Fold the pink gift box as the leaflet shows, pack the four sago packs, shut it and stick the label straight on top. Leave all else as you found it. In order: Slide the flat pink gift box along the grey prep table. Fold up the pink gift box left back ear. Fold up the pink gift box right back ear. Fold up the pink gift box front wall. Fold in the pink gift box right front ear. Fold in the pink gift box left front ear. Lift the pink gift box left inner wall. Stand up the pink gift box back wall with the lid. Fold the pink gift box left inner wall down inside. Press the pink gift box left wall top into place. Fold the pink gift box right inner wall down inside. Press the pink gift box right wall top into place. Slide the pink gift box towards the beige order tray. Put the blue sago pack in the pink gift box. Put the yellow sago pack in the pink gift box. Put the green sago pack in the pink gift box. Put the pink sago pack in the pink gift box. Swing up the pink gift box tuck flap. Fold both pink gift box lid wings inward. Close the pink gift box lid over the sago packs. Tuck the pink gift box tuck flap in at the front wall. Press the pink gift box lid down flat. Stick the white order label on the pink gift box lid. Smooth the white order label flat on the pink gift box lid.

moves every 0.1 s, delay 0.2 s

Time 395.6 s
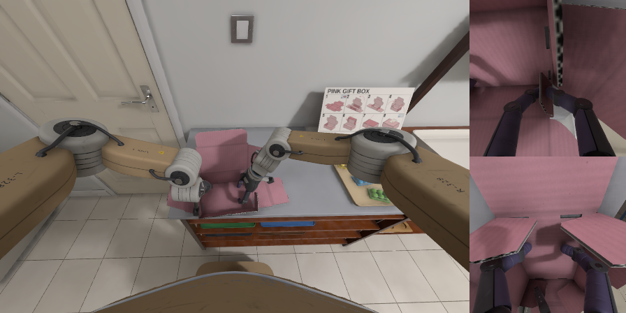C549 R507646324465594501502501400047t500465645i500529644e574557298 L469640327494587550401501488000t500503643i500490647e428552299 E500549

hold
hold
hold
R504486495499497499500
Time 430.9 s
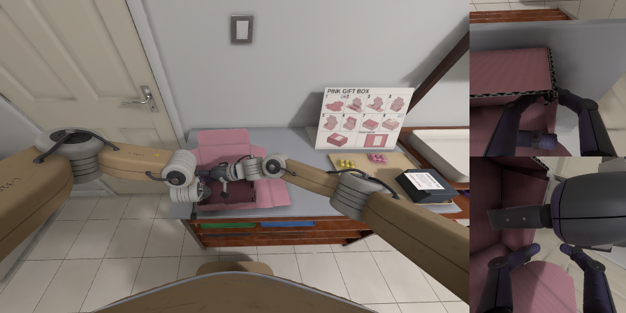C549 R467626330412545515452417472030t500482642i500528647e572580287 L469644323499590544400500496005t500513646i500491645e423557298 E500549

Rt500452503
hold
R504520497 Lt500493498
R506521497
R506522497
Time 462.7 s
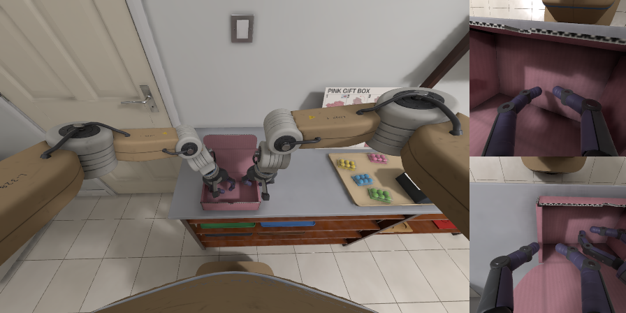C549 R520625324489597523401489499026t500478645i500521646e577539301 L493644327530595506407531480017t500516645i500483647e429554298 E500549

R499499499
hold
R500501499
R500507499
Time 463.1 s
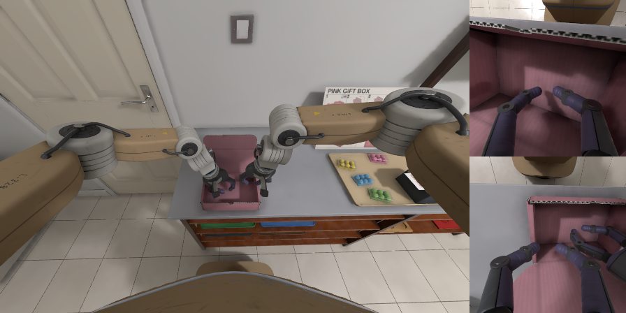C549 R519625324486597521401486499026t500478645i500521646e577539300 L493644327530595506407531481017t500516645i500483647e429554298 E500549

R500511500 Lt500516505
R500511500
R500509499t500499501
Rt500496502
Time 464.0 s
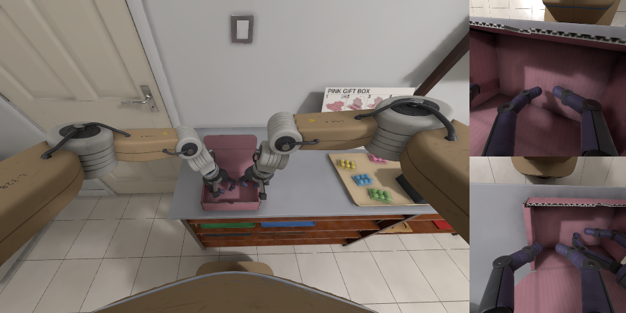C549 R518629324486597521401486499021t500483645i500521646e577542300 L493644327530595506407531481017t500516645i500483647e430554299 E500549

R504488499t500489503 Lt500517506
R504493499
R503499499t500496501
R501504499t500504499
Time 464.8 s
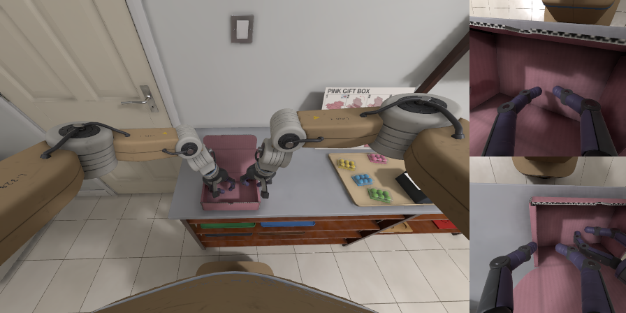C549 R520628324487597521401486499028t500476646i500521646e578542301 L493644327530595506407531480017t500516646i500483647e429554299 E500549

hold
hold
R497500499t500502501 L496485498
R497494499 L493461498500501499500e485475504
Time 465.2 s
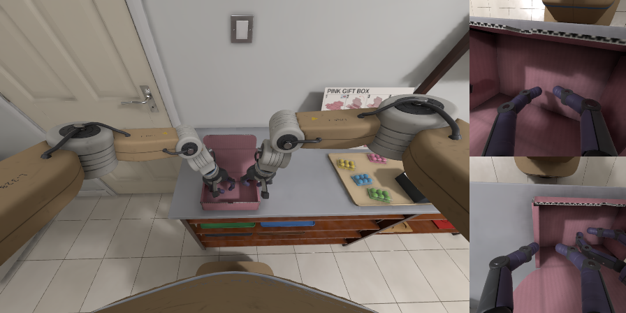C549 R520629325488597521401488499026t500478645i500521646e577542301 L493644327530595506407531480017t500517645i500483647e429554299 E500549

R498489498501500501500t500502501 L491446498501502499500t500501500
R501487496502500499500t500501501 L486447495503502501500t500491497i500498500
R504491495502500497500t500499500 L472460491511504502500t500489497
R505495496503501496500 L458473488518506503500t500494498i500496500
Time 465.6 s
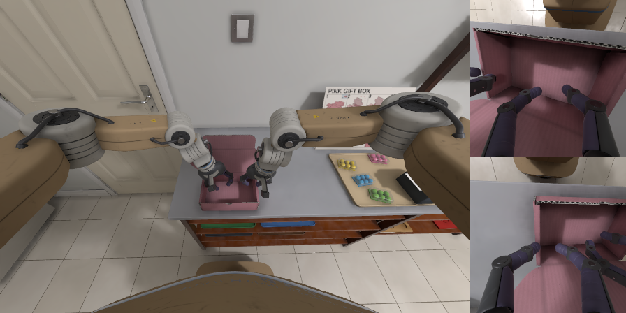C549 R520626323487597521401487498024t500480646i500521646e578539299 L490628326530595507407531482031t500530649i500483647e422542299 E500549

R505498497504501495500e492492501 L450481487521507503500t500498499
R506499497505500494500t500499500e489491501 L447485486522507503500t500501499i500496500e445492476
R506499497505500494500e488492500 L447487485523507503500
R505499497504500495500e489493500 L453488487521507503500
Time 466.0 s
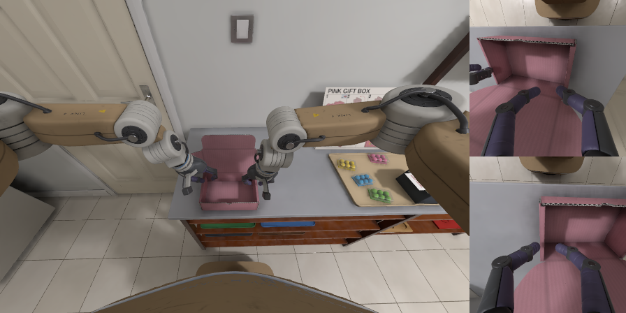C549 R523624323495596528400495498025t500479646i500521646e575536300 L469616321528590534404529502027t500522646i500479647e398537291 E500549

R504499498 L472493491512504503500t500501500
R503499499 L492496496
L502499499501500501500
L502499500
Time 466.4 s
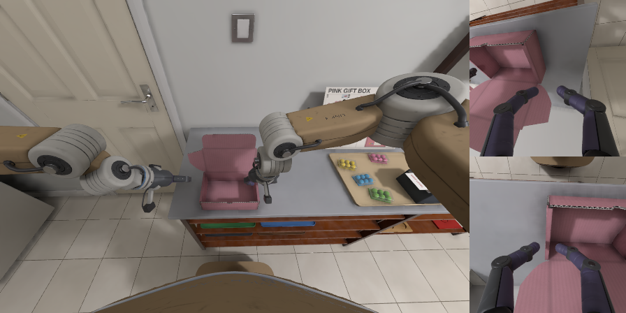C549 R525624323499595531400500498026t500479646i500521646e573534301 L456612319528582550404525514030t500523646i500477647e385538282 E500549

hold
hold
hold
L502499499
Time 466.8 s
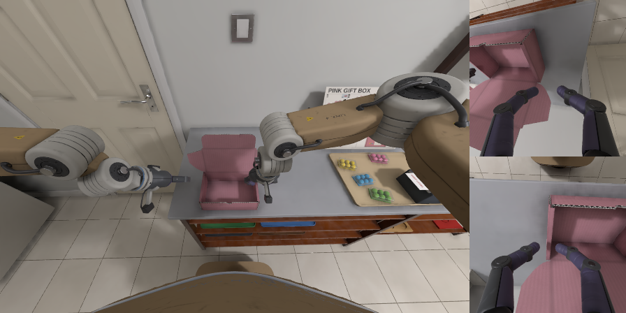C549 R525624322499595531400500498026t500479646i500521646e572534300 L455612318528582550404524514030t500523646i500477647e384538281 E500549

R502499498 L503499499
hold
hold
hold
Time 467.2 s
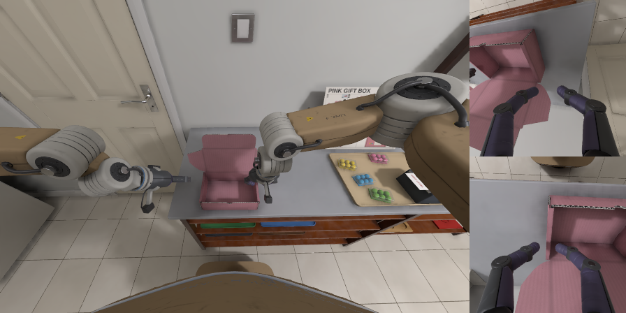C549 R525624322499595531400500498026t500479646i500521646e572534300 L456612318528582550404524513030t500523646i500477647e384538282 E500549

E491501
E467503
E436506
E409508
E400509
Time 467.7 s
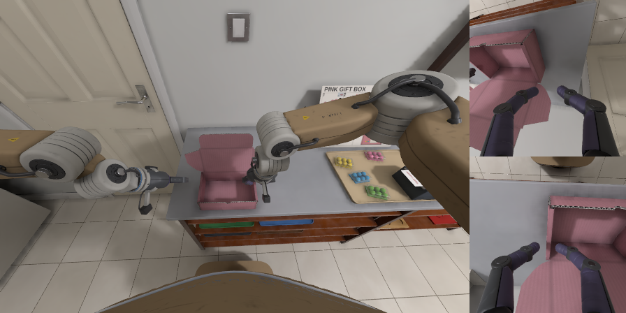C549 R517624324497595531400500491026t500479646i500521646e567534305 L449612315524582552403524506030t500523646i500477647e381538273 E496549

E410508
E438506
hold
hold
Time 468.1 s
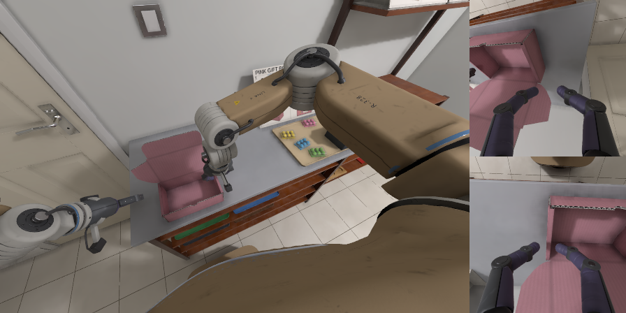C551 R475623322484595527413500450026t500479646i500521646e528533326 L417611285500582557409524465030t500523646i500477647e372537218 E471551

hold
hold
hold
hold
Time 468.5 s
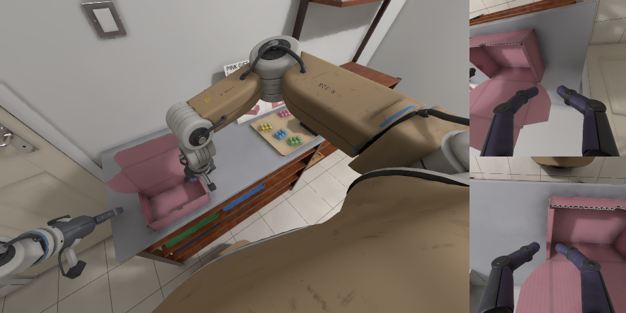C552 R471623320483595526416500446026t500479646i500521646e523533327 L414611281497582557411524461030t500523646i500477647e373537212 E468552

R500509500502500501500t500501500
R499520501504501502500
R498525501504501502500t500504499i500495499
R499523500504500503500t500501500i500500501
R500513499t500504499i500495499
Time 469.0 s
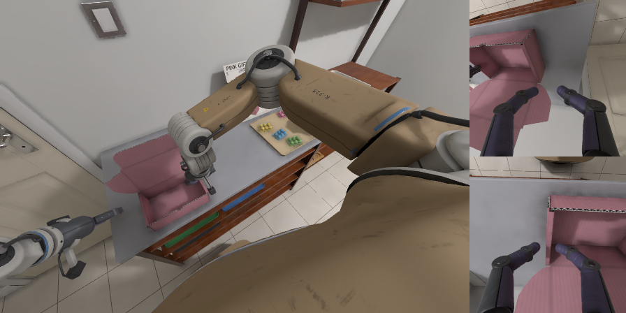C552 R470630321482594530415501447024t500480646i500520646e521538325 L414611281497582557411524461030t500523646i500477647e373537212 E468552

Rt500499500i500501500
hold
Rt500504501i500496501
Rt500504500i500496500
Rt500505500
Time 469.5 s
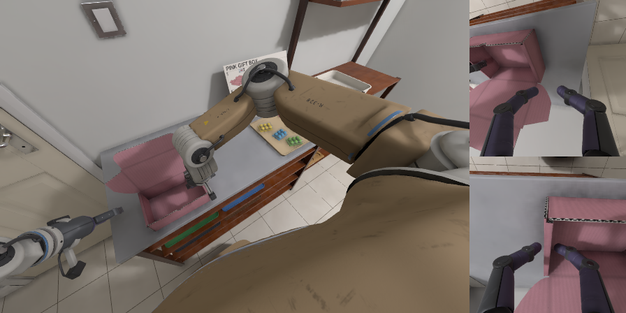C552 R469634321480593532415500447020t500481646i500518646e521541325 L414611281497582557411524461030t500523646i500477647e373537212 E468552

Rt500505500i500495500
Rt500505500
Rt500505500i500496500
Rt500499500
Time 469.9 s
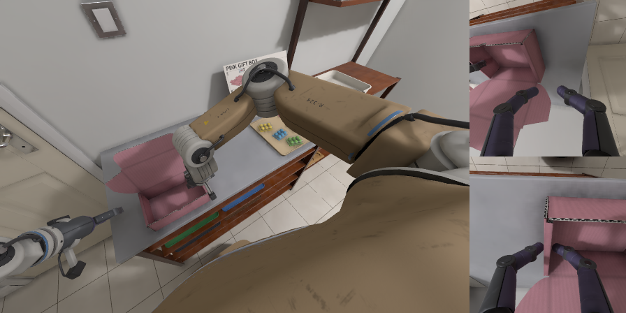C552 R470634321480593532415500447008t500488646i500513647e521541325 L414611281497582557411524461030t500523646i500477647e373537212 E468552

Rt500506497i500491496
Rt500512494i500482492
Rt500517492i500477488
hold
hold
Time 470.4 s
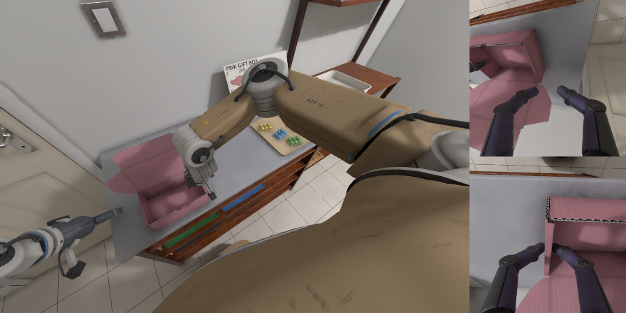C552 R470634321480593532415500447004t500490645i500511646e521541325 L414611281497582557411524461030t500523646i500477647e373537212 E468552

R513499513500498500500
R525499525500496500500
R531498530500494500500e538492520 L503498500
R530498530500494500500
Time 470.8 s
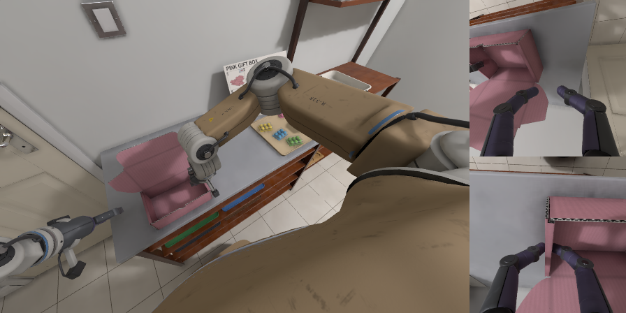C552 R476634328479593531418500443004t500490645i500511646e528541329 L414611281497582557411524461030t500523646i500477647e373537212 E468552

R528498529500495500500
R528499528500495500500
R528499529500495500500
R528498529500495500500
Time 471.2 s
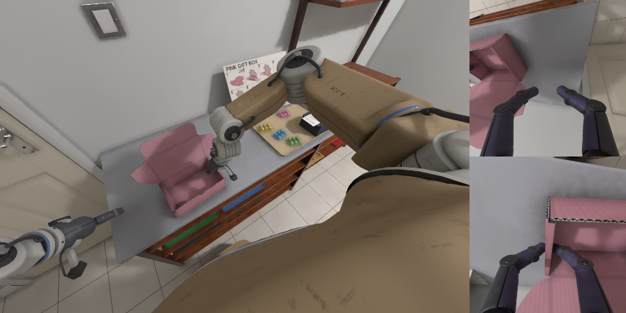C552 R487635339477593529422500437004t500490645i500511646e545539336 L414612281497582557411524461030t500523646i500477647e373537212 E468552

R529498529500495500500e536494505
R529498528500495501500e533494501
R528498529500495501500
R528498529500494500500
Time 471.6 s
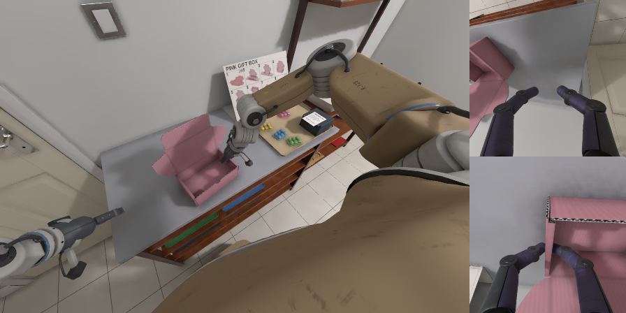C552 R500634354474593527428500431004t500490645i500511646e561536338 L414612281497582557411524461030t500523646i500477647e373537212 E468552

R528499528500494500500
R528498528500495500500e527506496
R528498528501495500500e522507496
R528499528501495500500e515502497
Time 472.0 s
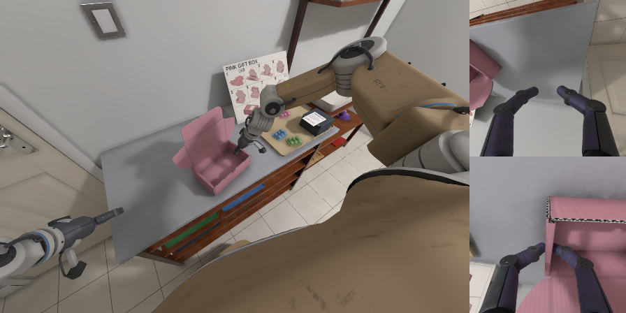C552 R512635367472593524434500425004t500490645i500511646e575537337 L414612281497582557411524461030t500523646i500477647e372537212 E468552

R527499528500495500500
R525497527500495500500t500511495i500483492
R516497517t500504499i500494498
Rt500499500i500501500
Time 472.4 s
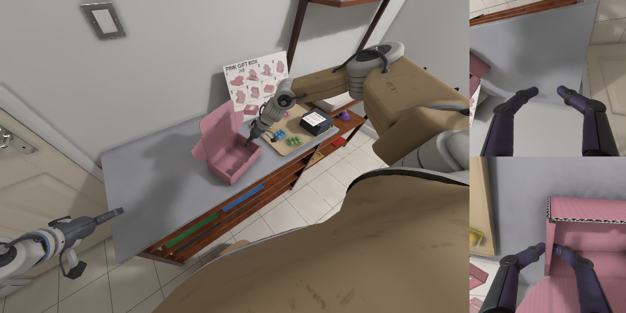C552 R523634379470593522440500420004t500490645i500511646e581537335 L414612281497582557411524461030t500523646i500477647e372537212 E468552

Rt500497500i500503500
R500498498t500495500i500505500
Rt500490500i500509500
hold
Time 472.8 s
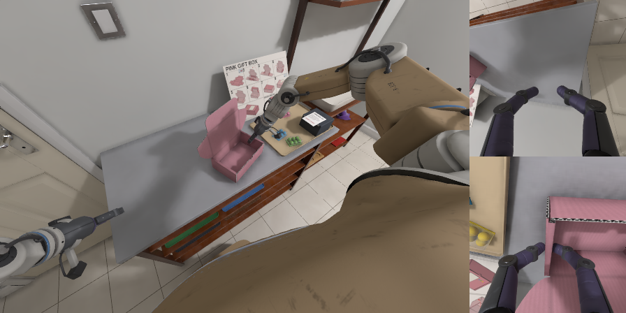C552 R524634380470593522440500420013t500486646i500515646e581537335 L414612281497582557411524461030t500523646i500477647e372537212 E468552

Ri500505500
hold
hold
hold
hold
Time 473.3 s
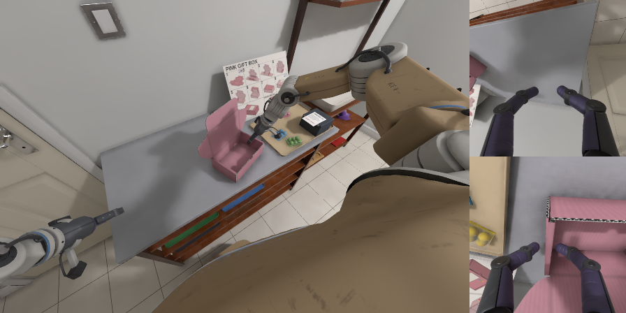C552 R524634380470593522440500420026t500478646i500521646e581537335 L414612281497582557411524461030t500523646i500477647e372537212 E468552

hold
hold
R499499498
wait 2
R500498499
hold
R501495498
R505479493
R510462487t500497500i500503500
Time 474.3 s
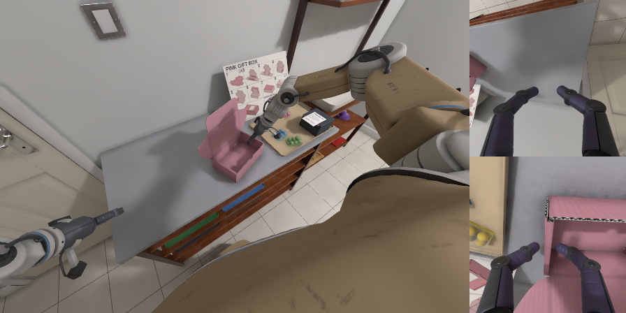C552 R524634379470593522440500420026t500478646i500521646e581537335 L414612281497582557411524461030t500523646i500477647e372537212 E468552

R507463475499500498500
R501470464497500497500t500494500i500506500
R495478458496500496500e501483498
R492484453496500495500t500495500i500506500
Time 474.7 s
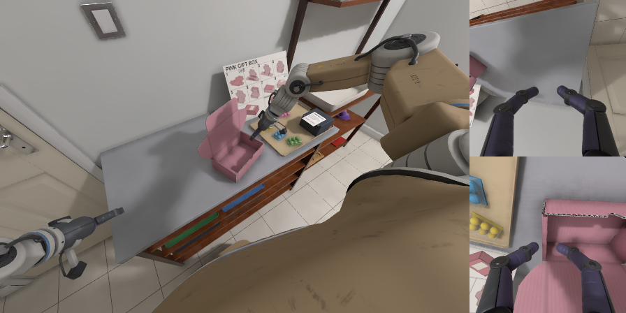C552 R526620370472593522440500420033t500475646i500524647e590530332 L414612281497582557411524461030t500523646i500477647e372537212 E468552

R492486451496500494500t500495500i500505500
R493487455496499495500i500504500
R496492472497499497500t500498500
hold
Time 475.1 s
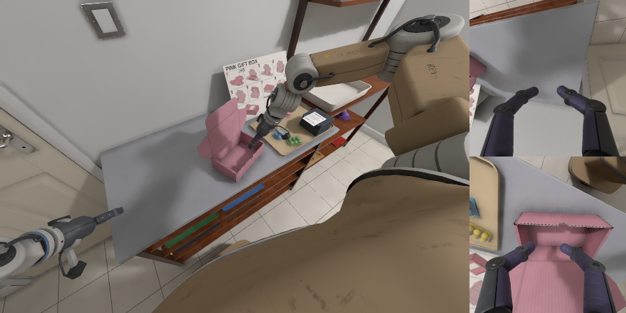C552 R523614352478596517440500420044t500469646i500530647e587524332 L414612281497582557411524461030t500523646i500477647e372537212 E468552

R500499498
hold
hold
B499496502
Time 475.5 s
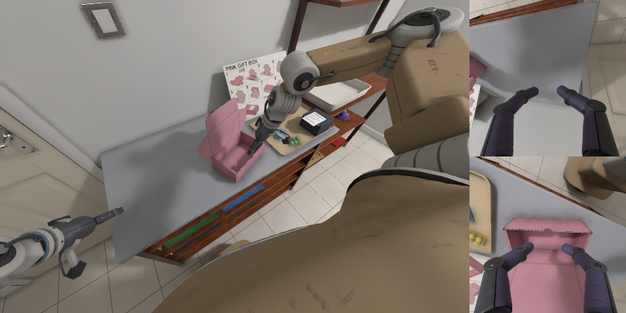C552 R523613348479597516440500420046t500468646i500531647e586523332 L414612281497582557411524461030t500523646i500477647e372537212 E468552

B498488506
B497479511
B495472515
B494465519
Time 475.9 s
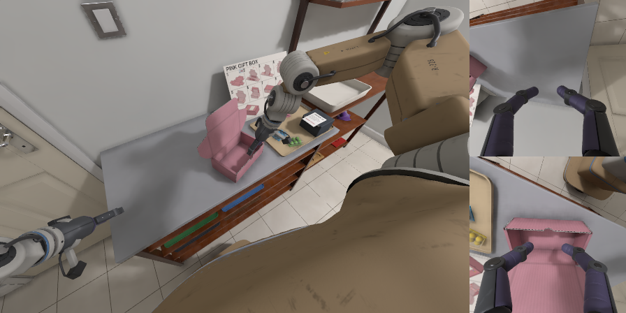C552 R523613348480597516440500420046t500468646i500531647e588523334 L415612281498582557411525461030t500523646i500477647e375537213 E468552

B494457523
B493451527
B492446529
B491442530
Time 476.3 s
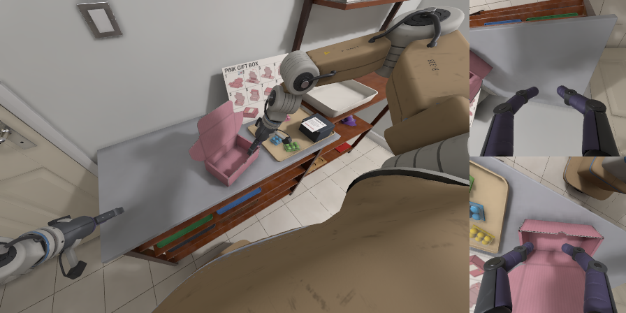C552 R523613348479597515440500420046t500468646i500531647e587523333 L414612281497582557411524461030t500523646i500477647e373537213 E468552

B491439533
B491438533
B490436534
B491438533
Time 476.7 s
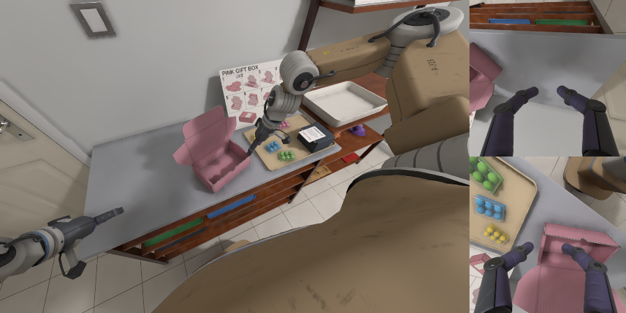C552 R523613348479597515440500420046t500468646i500531647e586523333 L414612281497582557411524461030t500523646i500477647e373537212 E468552

B491439532
B491442531
B492446529
B493452525
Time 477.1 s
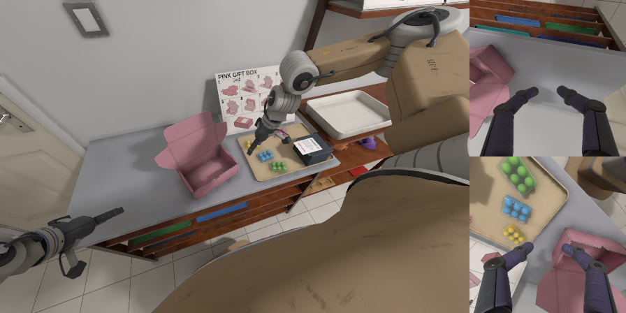C552 R522613348479597515440500420046t500468646i500531647e588523335 L414612281497582557411524461030t500523646i500477647e375537212 E468552

B494458522
B494465519
B495473515
B497480511
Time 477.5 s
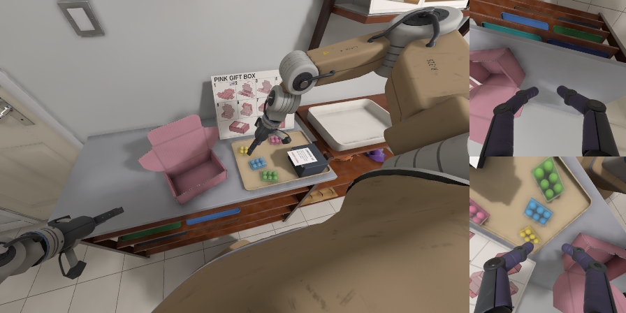C552 R522613348479597515440500420046t500468646i500531647e586523333 L414611281497582557411524461030t500523646i500477647e373537211 E468552

B498488506
hold
hold
hold
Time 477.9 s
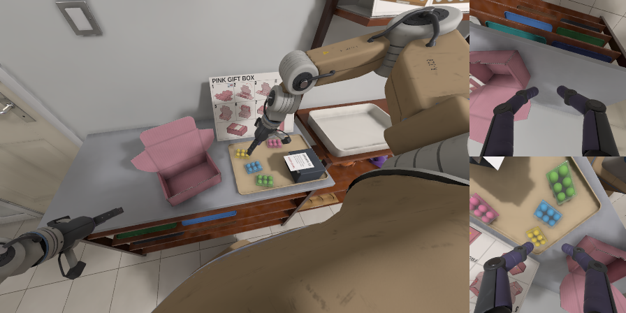C552 R522613348479597515440500420046t500468646i500531647e585523332 L414611281497582557411524461030t500523646i500477647e372537211 E468552

hold
hold
R500503497499511500500t500494500i500507500
R499507495497522500500i500506500
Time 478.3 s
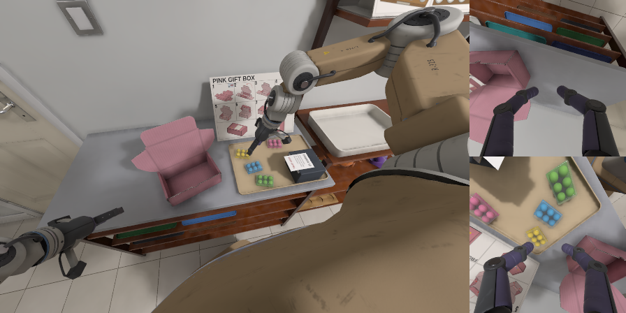C552 R523613348479597515440500420046t500468646i500531647e586523332 L414612281497582557411524461030t500523646i500477647e373537212 E468552

R499508495497525501500t500488500i500512500
R499508495497525501500t500495500i500505500
R499508495497525500500t500487500i500513500
R499508495497523500500
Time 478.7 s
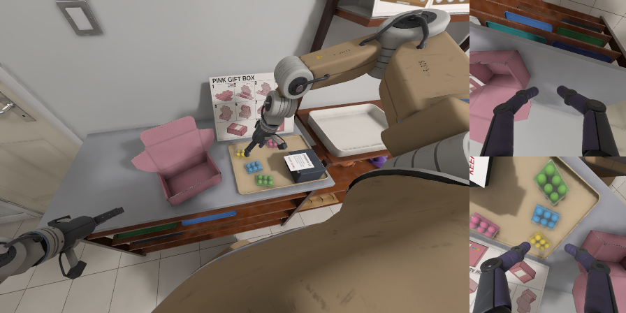C552 R522617346484597517416496446066t500458646i500540647e582525334 L414612281497582557411524461030t500523646i500477647e372537212 E468552

R500504497499515500500
R501500498500505500500
Ri500502500
hold
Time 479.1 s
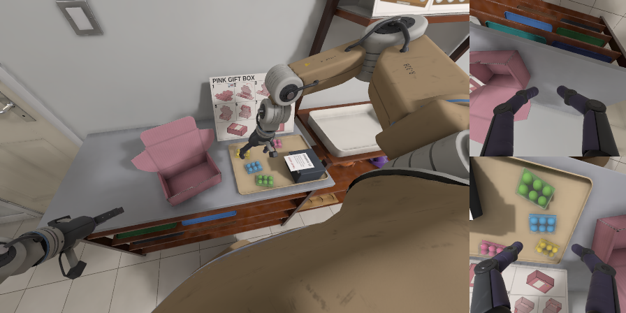C552 R522620345489598518406495467084t500449646i500550647e578527335 L414612281497582557411524461030t500523646i500477647e373537212 E468552

R501501499t500501500i500499500
R505514499500502500500i500499500e499506501
R509528499500504500500e501513501
R507534499
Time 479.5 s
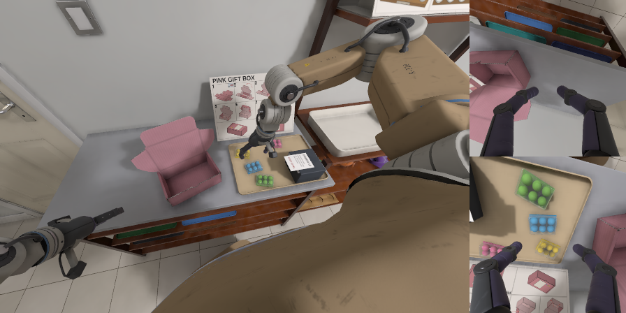C552 R523623345489598518405495468084t500449646i500550647e578528336 L414612281497582557411524461030t500523646i500477647e372537212 E468552

R503535499
R501531499
R501524499
R501513499
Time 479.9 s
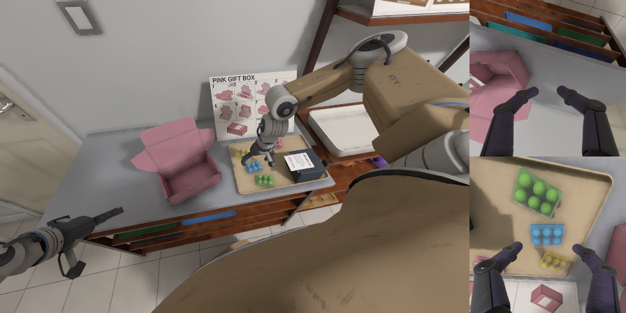C552 R525636345490598518405495470084t500450646i500550647e576536336 L414611281497582557411524461030t500523646i500477647e372537212 E468552

hold
hold
Rt500505500i500495500
Rt500511500i500488500
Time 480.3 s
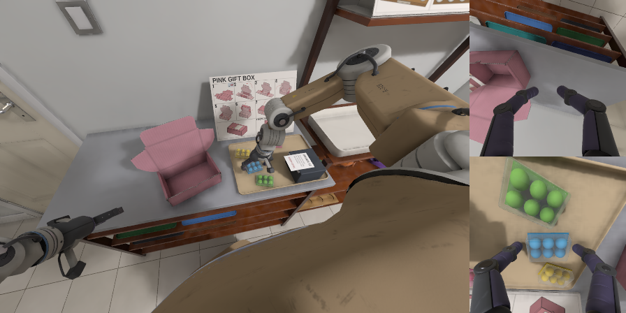C552 R525641345489598518405495470084t500450646i500550647e576539336 L414611281497582557411524461030t500523646i500477647e372537212 E468552

Rt500511500
Rt500508500i500495500
Rt500496500i500497500
Rt500500499i500490499
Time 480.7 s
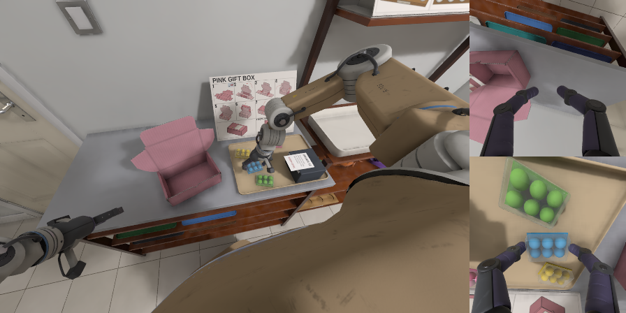C552 R525641345489598518405495470069t500458646i500543647e576539336 L414611281497582557411524461030t500523646i500477647e372537212 E468552

Rt500505500i500483498
Rt500509499
Rt500515499i500483498
hold
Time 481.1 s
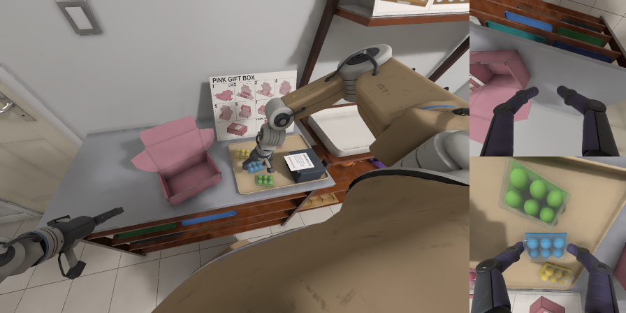C552 R525641345489598518405495470067t500456646i500540647e576539336 L414611281497582557411524461030t500523646i500477647e372537212 E468552

hold
R500477499t500513499i500482497
R500455499
R498446498e505467498
R493449497e499467498
R477466495500498500500
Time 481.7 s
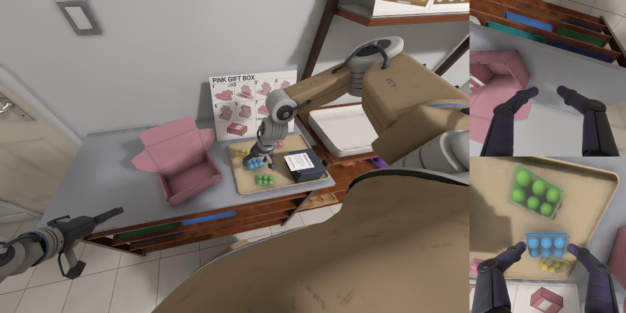C552 R525629345489598518405495470067t500456646i500540647e579530335 L414611281497582557411524461030t500523646i500477647e372537212 E468552

R461485492500496499500
R451493492500496499500
R449499490500496500500
R451501490500495500500
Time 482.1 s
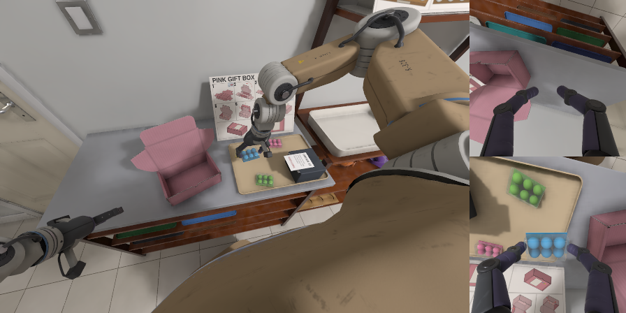C552 R512617343488598518406495466067t500456646i500540647e564524337 L414611281497582557411524461030t500523646i500477647e372537212 E468552

R452500490500495500500e450501494
R451500490500496501500e452502491
R451501490500496501500e455503488
R450501490500495501500
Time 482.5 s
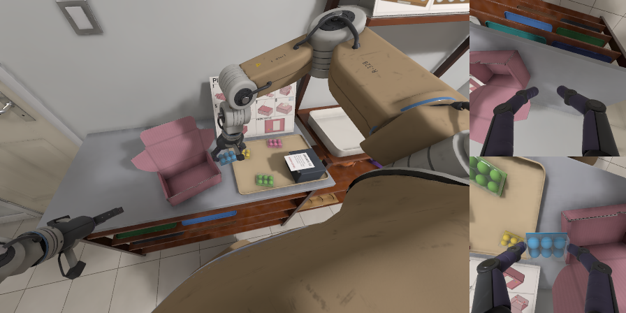C552 R487618339488598517409495460067t500456646i500540647e543525335 L414612281497582557411524461030t500523646i500477647e373537212 E468552

R451501491501495501500
R450501491501495501500
R452500491501496501500
R452501491501496501500
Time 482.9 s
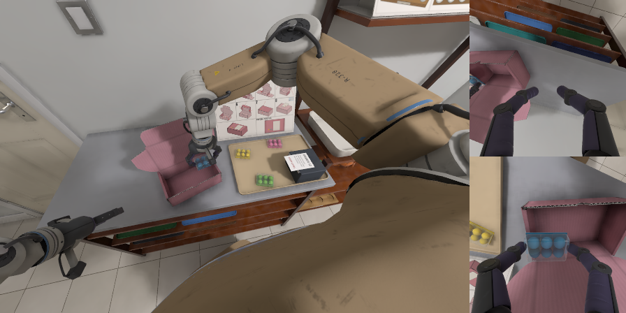C552 R465619335486598515412495453067t500456646i500540647e523528326 L414612281497582557411524461030t500523646i500477647e373537212 E468552

R455501492501496501500
R473499495
R492498499501499501500
hold
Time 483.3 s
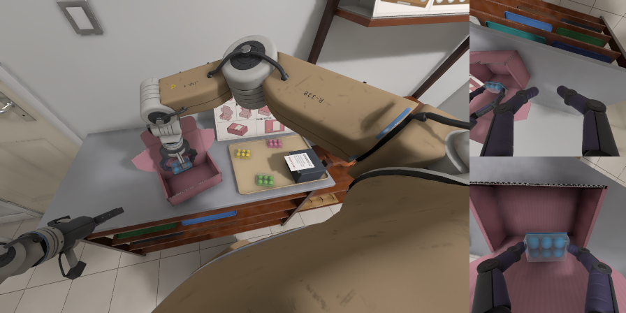C552 R447620331486598515414495449067t500456646i500540647e508532313 L415612281497582557411524461030t500523646i500477647e373537213 E468552

L502498500
hold
hold
R503498500
